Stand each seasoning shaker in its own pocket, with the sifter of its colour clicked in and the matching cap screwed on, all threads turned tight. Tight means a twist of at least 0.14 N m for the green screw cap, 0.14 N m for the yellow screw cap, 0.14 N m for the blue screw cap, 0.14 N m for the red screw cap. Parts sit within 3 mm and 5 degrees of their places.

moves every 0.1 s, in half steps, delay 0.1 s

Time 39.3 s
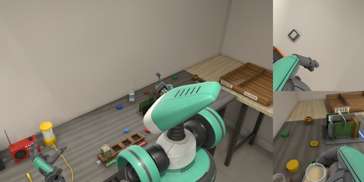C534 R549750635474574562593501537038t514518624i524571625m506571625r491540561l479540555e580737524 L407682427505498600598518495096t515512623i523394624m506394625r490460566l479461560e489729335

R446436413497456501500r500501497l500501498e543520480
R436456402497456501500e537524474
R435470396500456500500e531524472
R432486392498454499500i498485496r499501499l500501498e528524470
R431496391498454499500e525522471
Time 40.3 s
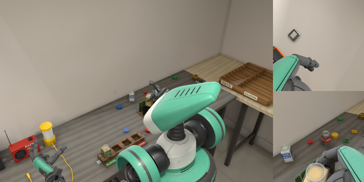C534 R515736584440575527541500591038t515518624i524571625m506571625r490543556l478542551e596747511 L407682427505498600598518495096t515512623i523394624m506394625r490460566l479461560e489729335

R430518393497456501500
R430516393497456501500
R430516393498454499500
R430516393500454500500
R429516395499456502500e484506495
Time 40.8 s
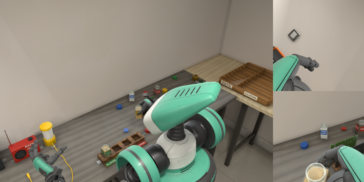C534 R496740555435576502503500600038t515518624i524571625m506571625r490543556l478542550e596751506 L407682427505498600598518495096t515512623i523394624m506394625r490460566l479461560e489729335

R429518395499456502500
R429520395498456499500
R429524395498456499500
R429526398500456500500
R436530406500460500500
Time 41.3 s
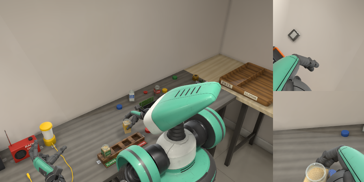C534 R476747524441577474461501592038t515518624i524571625m506571625r490543556l478542550e587754504 L407682427505498600598518495096t515512623i523394624m506394625r490460566l479461560e489729335

R444530419500464500500
R459528442499472502500
R472522462499482502500
R487512483500492500500
hold
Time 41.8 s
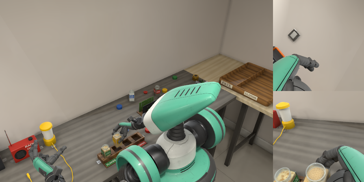C534 R465754507449577461439500579038t515518624i524571625m506571625r490543556l478542550e582755503 L407682427505498600598518495096t515512623i523394624m506394625r490460566l479461560e489729335

hold
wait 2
R499500502
R497502501499500502500
R497504501
R497504501
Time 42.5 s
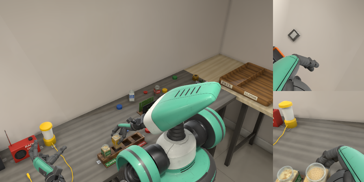C534 R464754507449577460439500579038t515518624i524571625m506571625r490543556l478542550e581755503 L407682426505498600598518495096t515512623i523394624m506394625r490460566l479461560e489729335

R497504501
R498506499
R501510498
R500512500
R502512501
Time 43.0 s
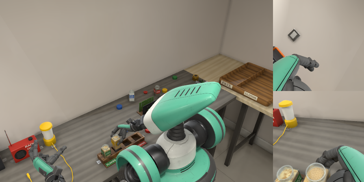C534 R464756507449576460439500579038t515518624i524571625m506571625r490543556l478542550e582756502 L407682427505498600598518495096t515512623i523394624m506394625r490460566l479461560e489729335

R500510500
R500510500e507498504
R500510500
R502512501
R500512500
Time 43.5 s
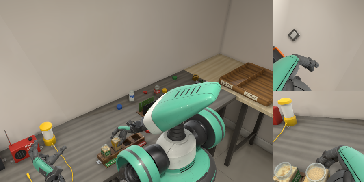C534 R464759507449576460439500579038t515518624i524571625m506571625r490543556l478542550e583755502 L407682426505498600598518495096t515512623i523394624m506394625r490460566l479461560e489729335

R500510500
R500510500
R500510500
R500512500
R500510500
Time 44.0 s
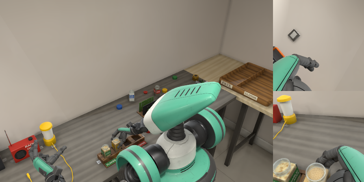C534 R464762507449576460439500579038t515518624i524571625m506571625r490543556l478542550e584756501 L407682426505498600598518495096t515512623i523394624m506394625r490460566l479461560e489729335

R502510501
R502510501
R502514501
R500518500
R499500502500500500500
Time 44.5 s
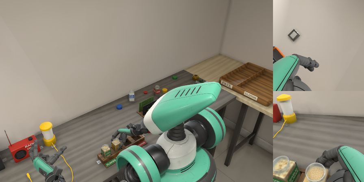C534 R464764507448576460438499579038t516518624i524571625m506571625r490543556l478542550e585756500 L407682426505498600598518495096t515512623i523394624m506394625r490460566l479461560e489729335

R500498500499500497500
hold
R500500500
hold
hold
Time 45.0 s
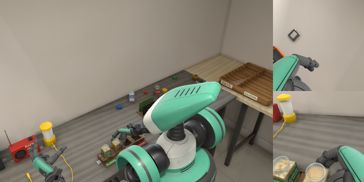C534 R464764507449576460438500579038t516518624i524571625m506571625r490543556l478542550e585756500 L407682427505498600598518495096t515512623i523394624m506394625r490460566l479461560e489729335

Rt502524495i498488498m500490497
R500502500500498500500t501509499i499495499m500496499
Rt500499500i500501500m500501500
Rt500499500
Rt500499500i500502500m500502500
R500498500t500499500i500502500m500502500
R500490500t500496500i500505500m500506500r500499501l500500501
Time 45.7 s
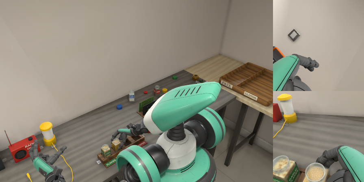C534 R464764507449576460438500578043t516515625i524573625m506573625r490543556l478542550e585756501 L407682426505498600598518495096t515512623i523394624m506394625r490460566l479461560e489729335

R501476503t499492500i500510500m500511500r500498504l500498504
R503458507500502500500t499494500i500509500r500499503l501497504
R506444513500504500500t499497500r500498506l500499504
R507436530502508501500r500500504l500500502
R508438552503512502500t500501500r500500504l500500502
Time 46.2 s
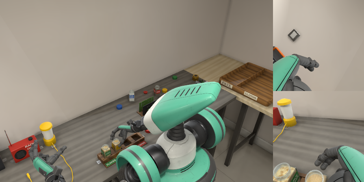C534 R464757509449576460439500579060t515508625i524583625m506584625r490541560l478540555e583755503 L407682426505498600598518495096t515512623i523394624m506394625r490460566l479461560e489729335

R509446581508518502500r500500502
R510458602511524505500t500501500r500500502l500500502
R509470618511528505500r500500502
R509478623511528505500r500500502l501500502
R509482616511526505500r500499501e498484522
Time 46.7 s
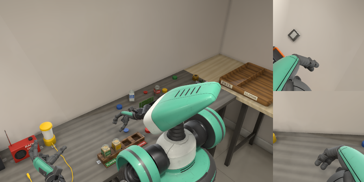C534 R467743534440577477456492589060t515509625i524584625m506584625r490541565l478540558e581751510 L407682426505498600598518495096t515512623i523394624m506394625r490460566l479461560e489729335

R507484603511524505500e497484520
R507488577508518502500l500500501
R503492551506512501500
R501498524
R500498507502504501500
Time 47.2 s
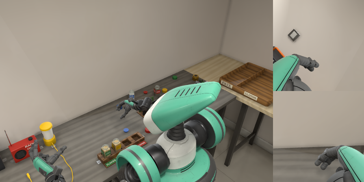C534 R468740555436576492470485594060t515509625i524584625m506584625r490540566l479540559e580748513 L407682427505498600598518495096t515512623i523394624m506394625r490460566l479461560e489729335

hold
hold
B500499500
B502492500
B506480500
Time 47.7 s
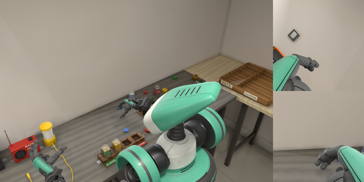C534 R469740556435576494472484595060t515509625i524584625m506584625r490540566l479540559e581748513 L407682426505498600598518495096t515512623i523394624m506394625r490460566l479461560e490729336

B511466500
R507504511 B515453500
B518444500
B519441500
B518443499
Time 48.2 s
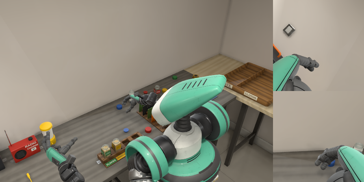C534 R479740571435576494472484595060t515509625i524584625m506584625r490540566l479540559e591748529 L418682442506498600598518495096t515512623i523394624m506394625r490460566l479461560e500729351

B516448499
B514457500
B510469500
B505483500
hold
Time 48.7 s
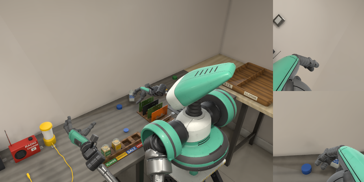C534 R495740594435576493472484595060t515509625i524584625m506584625r490540566l479540559e606748550 L433682465505498600598519495096t515512623i523394624m506394625r490460566l479461560e515729372

hold
hold
hold
hold
hold
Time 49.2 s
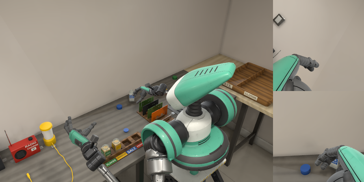C534 R495740593435576494472484595060t515509625i524584625m506584625r490540566l479540559e606748551 L433682464506498600598518495096t515512623i523394624m506394625r490460566l479461560e516729373

hold
hold
hold
hold
R502502515498502499500
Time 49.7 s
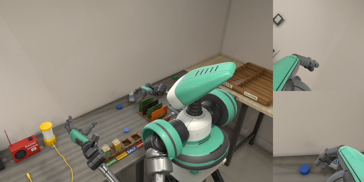C534 R495740594435576494472484595060t515509625i524584625m506584625r490540566l479540559e606748551 L433682465506498600598518495096t515512623i523394624m506394625r490460566l479461560e516729373

R503504533497504501500
R505506557494508501500
R506510579493512500500
R506510597490514501500
R508512606490516501500
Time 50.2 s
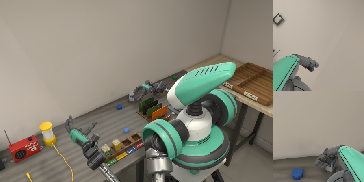C534 R496742605435576494477487596060t515509625i524584625m506584625r490540566l479540559e605746553 L433682465506498600598518495096t515512623i523394624m506394625r490460566l479461560e516729373

R509516611489516503500
R508518608489516503500
R509520600491516504500
R508524587492514502500
R505524564494512501500
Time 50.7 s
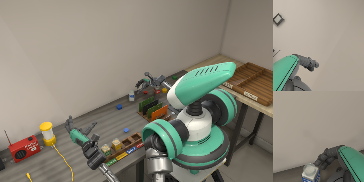C534 R498746632433574495490497599060t515509625i524584625m506584625r490540566l479540559e597740559 L433682465505498600598518495096t515512623i523394624m506394625r490460566l479461560e516729373

R503516542497508501500
R502510520
R501502506500502500500
hold
hold
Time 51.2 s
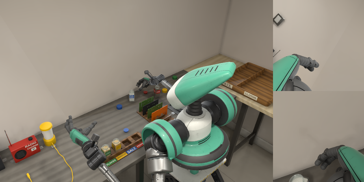C534 R499749642432573497496500600060t515509625i524584625m506584625r490540566l479540559e593737561 L433682465506498600598518495096t515512623i523394624m506394625r490460566l479461560e516729373

R492506498
R483514497
R472526497500502500500
R464534497
R463542496
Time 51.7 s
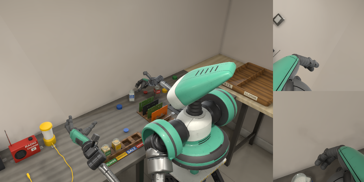C534 R496752642432573497496500600060t515509625i524584625m506584625r490540566l479540559e591737560 L433682465506498600598518495096t515512623i523394624m506394625r490460566l479461560e516729373

R464544497
R468540499
R472534499
R480524497
R488514497
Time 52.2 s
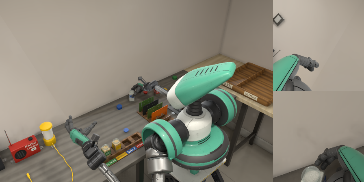C534 R487763641432573497496500600060t515509625i524584625m506584625r490540566l479540559e583735559 L433682465506498600598518495096t515512623i523394624m506394625r490460566l479461560e516729373

R496504500
hold
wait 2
Rt500502500i500497500m500497500
Rt500504500i500495500m500495500
Rt500504500i500495500m500495500
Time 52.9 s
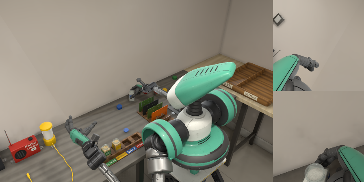C534 R485765641432573498496500600057t515510625i524582625m506583625r490540566l479540559e581735558 L433682465506498600598518495096t515512623i523394624m506394625r490460566l479461560e516729373

Rt500504500i500495500m500495500
Rt500504500i500495500m500495500
Rt500504500i500495500m500495500
Rt500504500i500495500m500495500
Rt500499500i500495500m500495500
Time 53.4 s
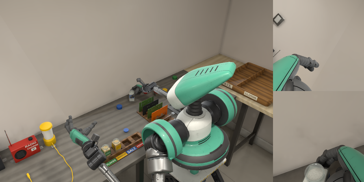C534 R485765641432573498496500600044t515515625i524574625m506575625r490540566l479540559e581735558 L433682465506498600598518495096t515512623i523394624m506394625r490460566l479461560e516729373

Ri500495500m500495500
R500498500t500506499i499498499m500498499
R501488498t501519497i499495499m500495498r500500498l500500498
R500476493500498500500t502530493i499490497m500491496r500500497
R499456478500496500500t503530493i499487497m499488496r500500497l501500497e517502506
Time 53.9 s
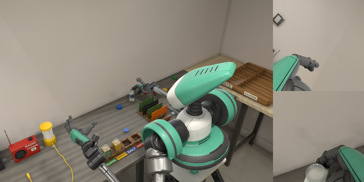C534 R486763641432573497496500600039t515518624i524572625m506572625r490540565l478540558e581735558 L433682465506498600598518495096t515512623i523394624m506394625r490460566l479461560e516729373

R497440458500492500500t503529492i498484496m499485495r500500497
R496436430500488500500r500500497l501501498
R495442405500484500500r500500497l500500498
R493456385500482500500r500500497l500500498
R494466376499480497500
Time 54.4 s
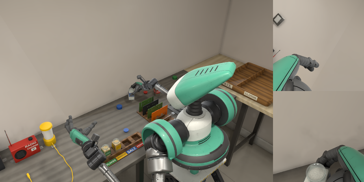C534 R484749621433573491486499599038t515519624i523572625m506572625r490540560l479540554e589741556 L433682465506498600598518495096t515512623i523394624m506394625r490460566l479461560e516729374

R494476372499480497500r500501497l500501498
R493480371498480499500
R492484368498480499500
R492486368498480499500r499501499l500501498e514522478
R494490369500480500500e511520479
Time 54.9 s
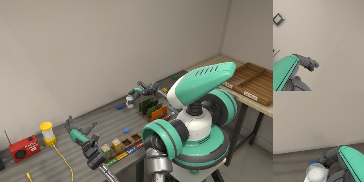C534 R482744588436575480470500595038t515519624i523572625m506572625r490541557l478541552e594748550 L433682465506498600598518495096t515512623i523394624m506394625r490460566l479461560e516729374

R493492371500480500500e506520475
R494494369498480499500r500502499e498518473
R494494369499480497500e493516472
R493498371501482498500e492516471
R493502371500482500500
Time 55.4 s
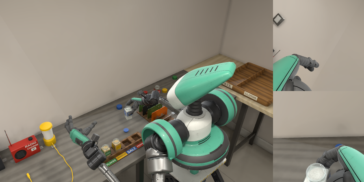C534 R480744558441575471456500590038t515519624i523572625m506572625r490543556l478542551e594752544 L433682465506498600598518495096t515512623i523394624m506394625r490460566l479461560e516729373

R492510373498480499500
R492516375498480499500e494504491
R493526390500482500500e498500499
R496534408501484498500e502506489
R498534435501488498500e503510483
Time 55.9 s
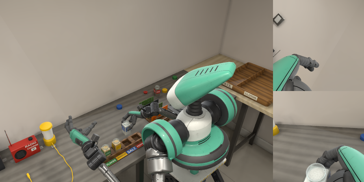C534 R478750524447576462441500581038t515519624i523572625m506572625r490543556l478542551e592755538 L433682465506498600598518495096t515512623i523394624m506394625r490460566l479461560e516729373

R499526460500492500500
R502516482
hold
hold
R499498502
hold
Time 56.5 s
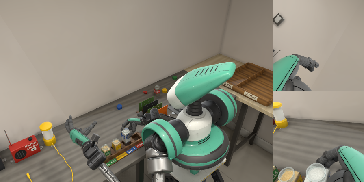C534 R478754519449576460438500579038t515519624i523572625m506572625r490543556l478542551e593756536 L433682465506498600598518495096t515512623i523394624m506394625r490460566l479461560e516729373

R501502498
R501506498497500501500
R503508499
R502510501
R501510498
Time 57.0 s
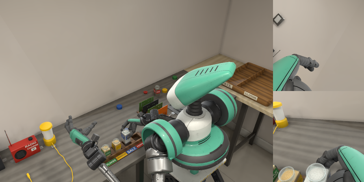C534 R478755519449575459438501579038t515519624i523572625m506572625r490543556l478542551e594757536 L433682465506498600598518495096t515512623i523394624m506394625r490460566l479461560e516729373

R501512498
R500510500
R502510501
R502510501
R500512500
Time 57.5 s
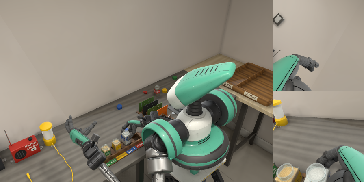C534 R478758519449575459438501579038t515519624i523572625m506572625r490543556l478542551e596757535 L433682465506498600598518495096t515512623i523394624m506394625r490460566l479461560e516729373

R500510500
R500510500
R502510501
R502512501
R500510500
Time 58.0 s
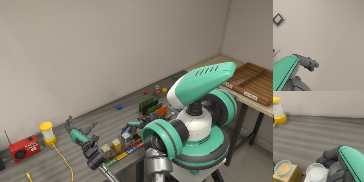C534 R478761519449575459438501579038t515519624i523572625m506572625r490543556l478542551e597758534 L433682465506498600598518495096t515512623i523394624m506394625r490460566l479461560e516729373

R500510500
R500510500
R500512500
R500510500
R500514500
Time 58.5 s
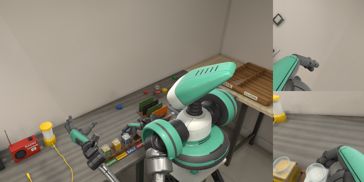C534 R478764519448575459438500579038t515518624i523571625m506571625r490543556l478542551e598758534 L433682465506498600598518495096t515512623i523394624m506394625r490460566l479461560e516729373

R500518500
R500498500
hold
hold
R500500500500500500500
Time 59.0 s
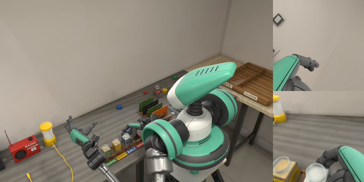C534 R478764519448575459438500579038t515518624i523571625m506571625r490543556l478542551e598758534 L433682465505498600598518495096t515512623i523394624m506394625r490460566l479461560e516729373

hold
hold
R500502500t502521496i500490498m500490497
Rt501506499i500497499m500497499
R500502500501498498500t500499500i500501500m500501500
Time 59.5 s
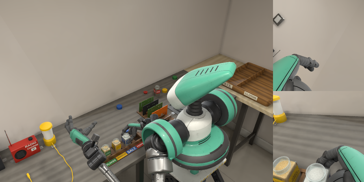C534 R478764519448575459438500579038t515518624i523571625m506571625r490543556l478542551e598758534 L433682465506498600598518495096t515512623i523394624m506394625r490460566l479461560e516729373

Rt500499500i499502500m500502500
R499500502500500500500t500499500i499502500m500502500
R500498500t500499500i500503500m500503500
R500488500t500496499i500506500m500506500r500499502l500499501
R502478501t500492499i501510500m500510500r500498504l500499504
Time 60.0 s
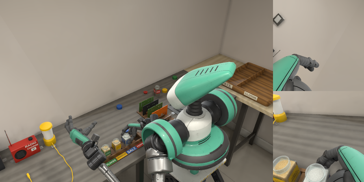C534 R478764519449576459438500578046t515514624i523575625m506575625r490543556l478542551e598758534 L433682465506498600598518495096t515512623i523394624m506394625r490460566l479461560e516729373

R505460508t500494500r500497505l500499503
R509446515t500498500r500499506l501499505
R519442530500502500500l500500503
R528448550500504500500t500501500r500500504l500500503
R539462578500506500500e531482541
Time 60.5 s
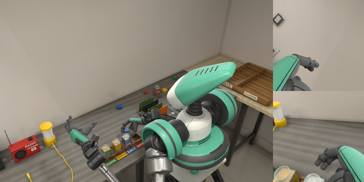C534 R480754522448576460438500579060t515509624i524584625m506584625r490541563l478540556e596757536 L433682465506498600598518495096t515512623i523394624m506394625r490460566l479461560e516729373

R547474599500506500500r500500502l500500501
R554486611500508500500r500500501l501500501
R556492615500508500500
R557496617500508500500
R557498617500508500500l500499501
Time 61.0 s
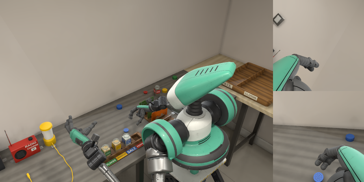C534 R493747547446575463444500583060t515509624i524584625m506584625r490540566l479540558e609752546 L433682465506498600598518495096t515512623i523394624m506394625r490460566l479461560e516729374

R557498617500508500500e565466528
R555500616499508502500
R556498619499508502500
R557500617500508500500
R557500617500508500500
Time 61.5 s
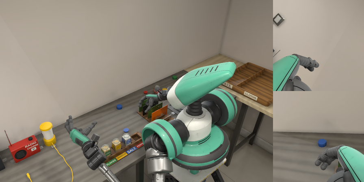C534 R507746577443575466449500586060t515509624i524584625m506584625r490540566l478539559e625744552 L433682465506498600598518495096t515512623i523394624m506394625r490460566l479461560e516729374

R555500616500510500500
R554500618500510500500
R554500618500508500500
R557500617500508500500
R557500617500508500500
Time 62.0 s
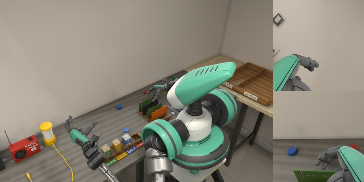C534 R524746611440574471456501590060t515509624i524584625m506584625r490540566l478539559e631736557 L433682465506498600598518495096t515512623i523394624m506394625r490460566l479461560e516729373

R557500617502508501500
R555502616502508501500
R554504618500510500500
R555506616500510500500
R552510607500508500500
